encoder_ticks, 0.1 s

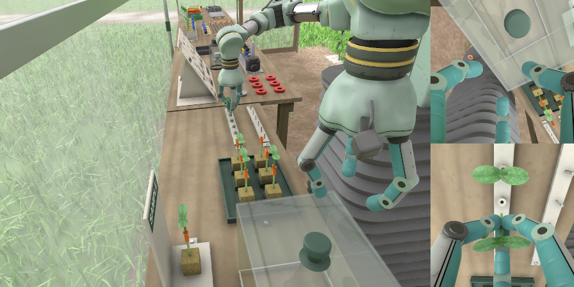R joints 76 69 -88 114 -129 98 43, 414 -371 82, 1 0 -100, -89 46 -1, 0, tips 0 -10 146, 6 4 147, -6 4 147. L joints 137 68 -121 127 -105 111 20, 346 333 289, 0 0 -100, 100 1 0, 54, tips 0 35 147, 30 -18 147, -31 -17 147. Torso joints 397. Base. Camera 520 596 539, -3 -84 -54, -99 8 -7
2914,2831,1044,3344,576,3160,2537,0,0,-10,146,6,4,147,-6,4,147,3612,2820,674,3498,856,3313,2272,54,0,35,147,30,-18,147,-31,-17,147,397,0,0,2048

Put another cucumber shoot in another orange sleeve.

2952,2791,1041,3401,570,3211,2496,0,0,-6,145,2,1,144,-2,1,145,3611,2820,673,3498,856,3313,2271,54,0,35,147,30,-18,147,-31,-17,147,397,0,0,2048
